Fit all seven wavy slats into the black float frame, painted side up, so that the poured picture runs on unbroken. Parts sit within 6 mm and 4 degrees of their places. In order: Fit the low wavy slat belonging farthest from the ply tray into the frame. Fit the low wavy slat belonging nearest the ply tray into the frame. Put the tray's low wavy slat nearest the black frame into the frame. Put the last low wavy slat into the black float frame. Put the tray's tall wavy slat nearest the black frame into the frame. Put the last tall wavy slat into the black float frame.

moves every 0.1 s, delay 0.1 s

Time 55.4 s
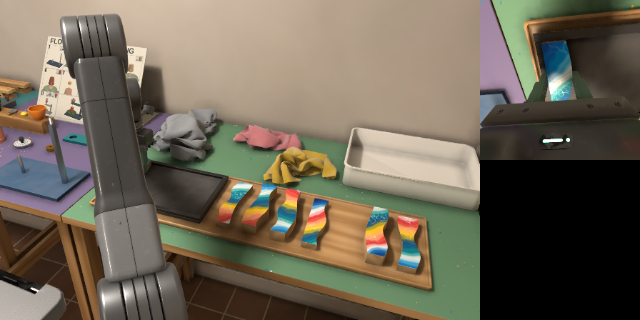C530 R427655496500600500595500469043e440545420

hold
hold
hold
hold
hold
R501492498
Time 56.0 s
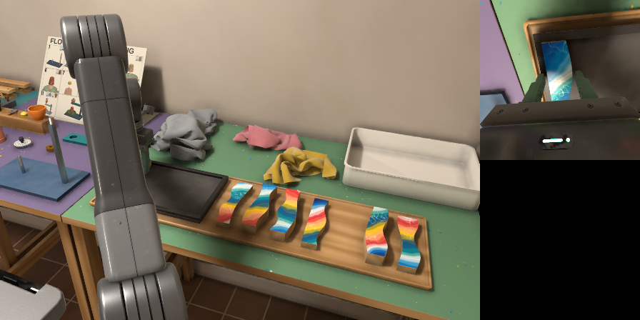C530 R427655496500600500595500469054e440545420

R504484497500502500504
R513473493500509500500
R524467489500517500500
R536470484500526500500
R545478480500533500500
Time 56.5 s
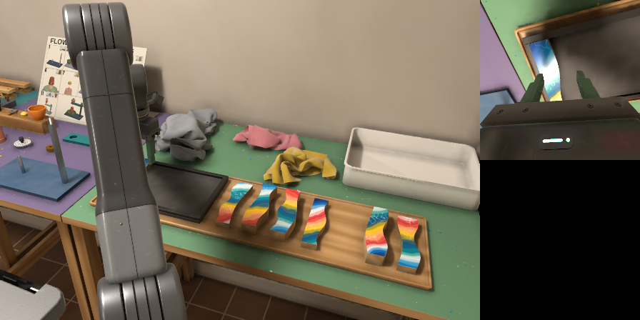C530 R435643493500600500588500452058e444539414

R550488478500537500500
R553496477500538500500
R553499476500539500500
R553499476500539500500
R553499476500539500500
